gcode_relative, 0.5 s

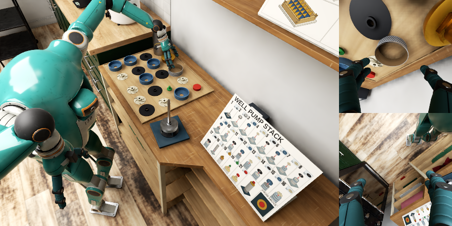R 254 -360 1135, 0 -1 -100, 0 100 -1, 126, tips 0 -75 146, 12 74 147, -12 74 147. L 463 558 891, 44 -8 -89, 19 98 0, 110, tips 0 64 146, 12 -63 147, -12 -63 147. Base. Camera 558 -613 1730, -7 66 -75, 99 10 -1

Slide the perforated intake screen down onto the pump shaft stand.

T2 G91 G1 X-2.9 Y-6.9 Z-0.3 A0.0 B0.0 C0.0 S110.0
